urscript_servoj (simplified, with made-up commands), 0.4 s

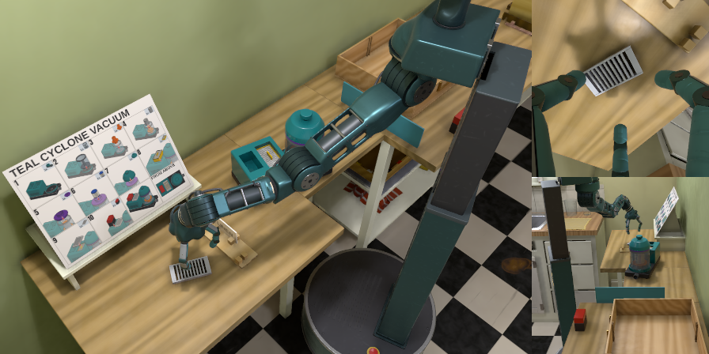R joints -57 57 42 -38 -86 -110, 459 460 965, 0 1 -100, -97 26 0, 88, tips 0 -52 153, 45 26 153, -45 26 153. Torso joints 710. Base. Camera -47 1025 2096, 30 -59 -75, -89 -45 0
servoj([-0.9935, 0.9941, 0.7396, -0.6566, -1.4963, -1.9116])
rq_move(103)
set_thumb([0.000, -0.052, 0.153])
set_index([0.045, 0.026, 0.153])
set_middle([-0.045, 0.026, 0.153])
set_torso([0.710])
set_base([0.000, 0.000, 0.0000])

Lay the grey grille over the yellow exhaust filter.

servoj([-0.9924, 0.9955, 0.7548, -0.6558, -1.5089, -1.9226])
rq_move(102)
set_thumb([0.000, -0.053, 0.153])
set_index([0.046, 0.026, 0.153])
set_middle([-0.046, 0.026, 0.153])
set_torso([0.672])
set_base([0.000, 0.000, 0.0001])
